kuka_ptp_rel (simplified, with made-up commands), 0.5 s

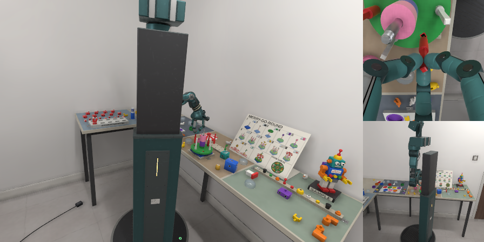R joints 75 -12 122 -15 -73 -158, 127 -282 951, 0 0 -100, 13 99 0, 3, tips 0 -10 152, 8 5 152, -9 5 152. Torso joints 831. Base. Camera -943 82 1391, 92 -22 -32, -20 -98 9

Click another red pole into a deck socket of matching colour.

PTP_REL {A1 0.73, A2 -0.37, A3 -4.39, A4 0.54, A5 4.43, A6 1.54}
GRIP(0.0)
